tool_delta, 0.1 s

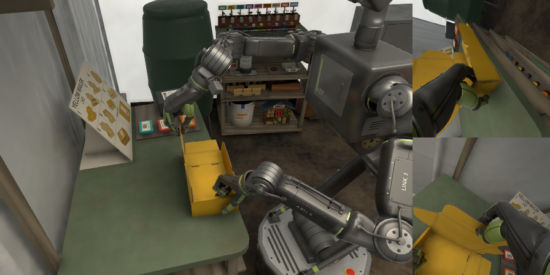R -92 479 690, -4 100 -1, -99 -4 -14, 0, tips 15 39 124, 23 51 125, 6 52 125, -11 43 56, -22 41 51. L 25 691 596, -50 85 -15, 19 -6 -98, 25, tips 16 -27 124, 23 -67 125, 6 -66 124, -10 -41 62, -22 -40 57. Base. Camera 1504, -2 59 81, 100 3 0

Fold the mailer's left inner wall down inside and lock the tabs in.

R500500502500500500500t502518492i498490496m499494497r500500500l501499501 L512501515499502501499t500500500i500500500m500500500r500501504l500500500 B500500500
